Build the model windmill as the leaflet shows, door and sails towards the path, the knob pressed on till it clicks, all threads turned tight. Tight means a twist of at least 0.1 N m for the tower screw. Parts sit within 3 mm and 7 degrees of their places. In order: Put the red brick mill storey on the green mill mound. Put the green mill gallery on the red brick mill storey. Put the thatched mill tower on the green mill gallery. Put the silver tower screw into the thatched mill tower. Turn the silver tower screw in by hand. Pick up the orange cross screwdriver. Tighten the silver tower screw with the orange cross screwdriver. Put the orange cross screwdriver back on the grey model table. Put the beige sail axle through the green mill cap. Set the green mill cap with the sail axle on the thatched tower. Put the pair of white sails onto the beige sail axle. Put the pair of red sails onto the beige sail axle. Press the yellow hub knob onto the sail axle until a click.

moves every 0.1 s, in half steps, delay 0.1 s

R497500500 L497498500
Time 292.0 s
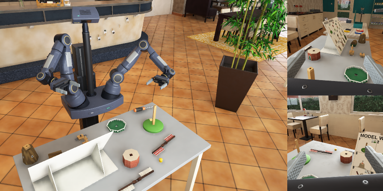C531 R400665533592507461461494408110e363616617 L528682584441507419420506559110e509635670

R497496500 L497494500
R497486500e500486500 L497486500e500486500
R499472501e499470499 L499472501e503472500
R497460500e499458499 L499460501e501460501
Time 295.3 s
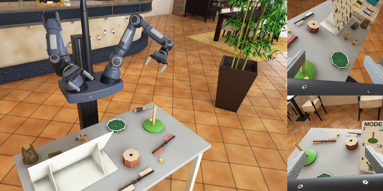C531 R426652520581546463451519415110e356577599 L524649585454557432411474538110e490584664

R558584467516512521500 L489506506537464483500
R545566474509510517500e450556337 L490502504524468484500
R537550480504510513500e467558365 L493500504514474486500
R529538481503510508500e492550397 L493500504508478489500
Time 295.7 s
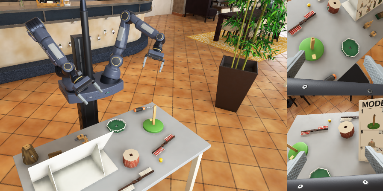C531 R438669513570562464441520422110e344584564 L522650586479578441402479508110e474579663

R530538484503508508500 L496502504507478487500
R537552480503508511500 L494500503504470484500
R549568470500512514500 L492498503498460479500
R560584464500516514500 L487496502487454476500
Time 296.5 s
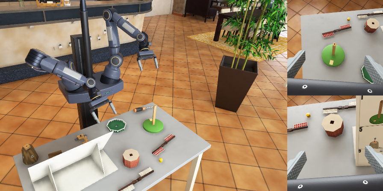C531 R459698500550572453425510435110e363614519 L519650586531571436410501457110e441578664

R566582461486520503500
R565582460484520499500 L499498501499498499500
R563580458484520496500
R566582458483520495500
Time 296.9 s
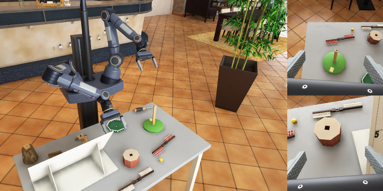C531 R473716491541569440416502446110e384634511 L519649586538564433413500450110e438579667

R566580458480520492500
R558570464480518492500 L500500503
R544554473484514493500
R527534481491508494500
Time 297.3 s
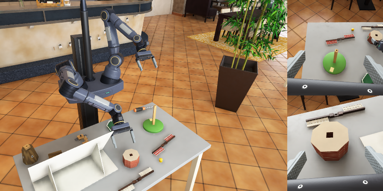C531 R487733482533558426409499458110e403655513 L519649586538564434413500450110e438579667

R508512491496504496500
R500500497
hold
hold
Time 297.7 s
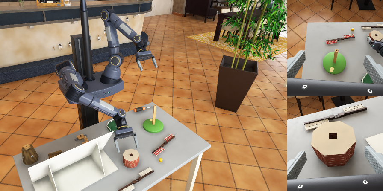C531 R490738480532554422407500462110e408661515 L518649586538564434413500450110e438579667

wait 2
R497496500 L497496503
hold
L497498503
R499498501
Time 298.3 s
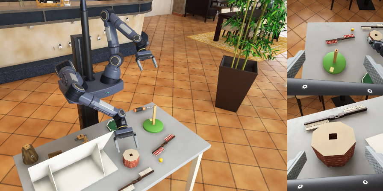C531 R490738480532554422407500462110e408661515 L518649587538564434413500450110e437579667

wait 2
R501504493
R505510483
R512520473
R518526464
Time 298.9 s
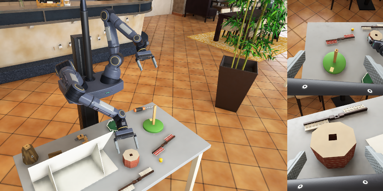C531 R491739478532554422407500462110e409662515 L518649587538564434413500450110e437579667

R519528460
R517526463
R512520470
R507514479
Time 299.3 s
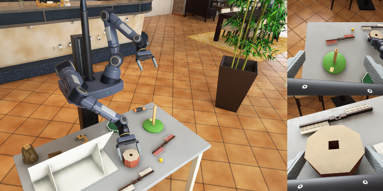C531 R495745470532554422407500462110e412668517 L518649587538564434413500450110e437579667

R503508489
R500500497
hold
hold
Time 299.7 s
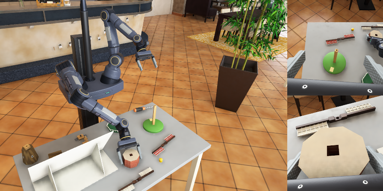C531 R496747466532554422407500462110e413671518 L518649587538564434413500450110e437579667

hold
R499498501500500500460
R499498501500500500460
R499498501500500500460
R499498501500500500460
R499498501500500500460
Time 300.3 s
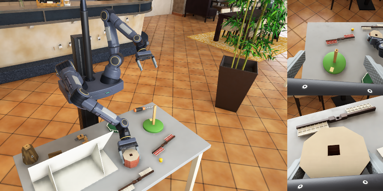C531 R496747466532554422407500462092e413670518 L518649587538564434413500450110e437579667

R499498501500500500490
R499498501500500500490
R499498501500500500490
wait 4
R500482500
R501462504500498500500
R510436518500486500500
R522422541500472500500
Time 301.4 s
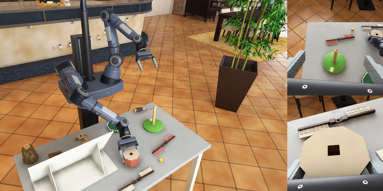C531 R496744467532554423408500462092e413668518 L518649586538564434413500450110e437579667

R538420567500456500500
R549434587500444500500
R553436597500436500500
R552436601499434499500
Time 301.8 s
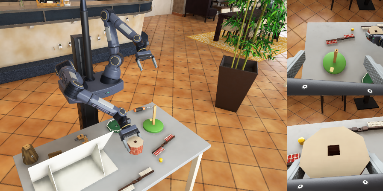C531 R504728480553555436423500436092e407654514 L518649587538564433413500450110e437579667

R549436601499436499500
R551436605501434499500
R549436604501434499500
R548434606500434500500
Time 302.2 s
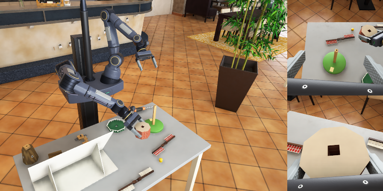C531 R515715501577554467461500408092e403642515 L518649587538564434413500450110e437579667

R545434606500434500500
R542434603500436500500
R532446584500448500500
R522460561500462500500
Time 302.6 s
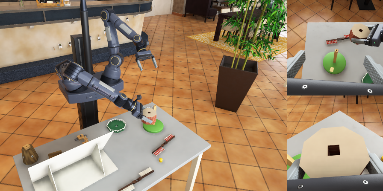C531 R525702523584554507508500400092e410628523 L518649587538564434413500450110e437579667

R510480532500480500500
R503492511
hold
hold
